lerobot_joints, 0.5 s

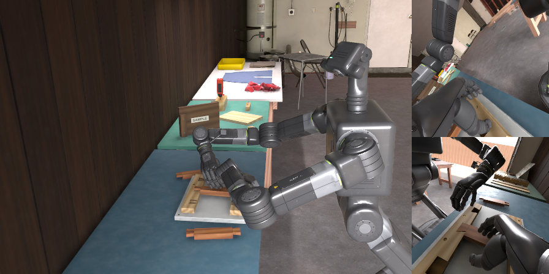R joints 61 28 -43 49 95 -109 -66, 477 -224 68, -45 3 -89, -4 100 5, 52, tips 15 13 125, 21 80 125, 4 80 126, -12 80 121, -28 83 109. L joints 70 19 -85 92 105 -52 -63, 366 -100 61, 4 -25 -97, 49 85 -20, 61, tips 14 -10 124, 21 -85 125, 4 -86 126, -12 -85 122, -28 -87 109. Torso joints 290. Base. Camera 276 1369 842, 15 -93 -34, -99 -15 -4
{"right_j1.pos": 61.1, "right_j2.pos": 27.9, "right_j3.pos": -43.1, "right_j4.pos": 49.3, "right_j5.pos": 94.9, "right_j6.pos": -108.5, "right_j7.pos": -66.1, "right_grip.pos": 54, "right_thumb_x.pos": 15.5, "right_thumb_y.pos": 13.4, "right_thumb_z.pos": 124.6, "right_index_x.pos": 20.7, "right_index_y.pos": 80.2, "right_index_z.pos": 125.4, "right_middle_x.pos": 4.2, "right_middle_y.pos": 79.9, "right_middle_z.pos": 125.5, "right_ring_x.pos": -11.6, "right_ring_y.pos": 79.7, "right_ring_z.pos": 121.1, "right_little_x.pos": -27.7, "right_little_y.pos": 82.7, "right_little_z.pos": 109.3, "left_j1.pos": 69.7, "left_j2.pos": 19.0, "left_j3.pos": -85.0, "left_j4.pos": 91.9, "left_j5.pos": 104.8, "left_j6.pos": -51.9, "left_j7.pos": -63.0, "left_grip.pos": 63, "left_thumb_x.pos": 13.8, "left_thumb_y.pos": -9.8, "left_thumb_z.pos": 123.6, "left_index_x.pos": 20.7, "left_index_y.pos": -85.4, "left_index_z.pos": 125.5, "left_middle_x.pos": 3.5, "left_middle_y.pos": -85.5, "left_middle_z.pos": 125.5, "left_ring_x.pos": -12.5, "left_ring_y.pos": -85.3, "left_ring_z.pos": 121.7, "left_little_x.pos": -27.7, "left_little_y.pos": -87.3, "left_little_z.pos": 109.2, "t1.pos": 289.6, "forward.pos": 0.0, "left.pos": 0.0, "turn_left.pos": 0.0}

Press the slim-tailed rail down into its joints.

{"right_j1.pos": 60.7, "right_j2.pos": 26.8, "right_j3.pos": -43.9, "right_j4.pos": 46.2, "right_j5.pos": 93.5, "right_j6.pos": -107.6, "right_j7.pos": -68.7, "right_grip.pos": 54, "right_thumb_x.pos": 15.9, "right_thumb_y.pos": 12.7, "right_thumb_z.pos": 124.6, "right_index_x.pos": 20.6, "right_index_y.pos": 80.0, "right_index_z.pos": 125.4, "right_middle_x.pos": 4.2, "right_middle_y.pos": 80.4, "right_middle_z.pos": 125.5, "right_ring_x.pos": -12.9, "right_ring_y.pos": 81.0, "right_ring_z.pos": 121.8, "right_little_x.pos": -27.8, "right_little_y.pos": 81.8, "right_little_z.pos": 109.2, "left_j1.pos": 67.5, "left_j2.pos": 18.6, "left_j3.pos": -84.9, "left_j4.pos": 89.7, "left_j5.pos": 105.9, "left_j6.pos": -51.7, "left_j7.pos": -66.3, "left_grip.pos": 65, "left_thumb_x.pos": 16.4, "left_thumb_y.pos": -7.8, "left_thumb_z.pos": 125.9, "left_index_x.pos": 20.7, "left_index_y.pos": -86.0, "left_index_z.pos": 125.5, "left_middle_x.pos": 3.5, "left_middle_y.pos": -86.1, "left_middle_z.pos": 125.5, "left_ring_x.pos": -12.5, "left_ring_y.pos": -85.5, "left_ring_z.pos": 121.7, "left_little_x.pos": -27.6, "left_little_y.pos": -87.3, "left_little_z.pos": 109.3, "t1.pos": 288.1, "forward.pos": 0.0, "left.pos": -0.1, "turn_left.pos": 0.0}
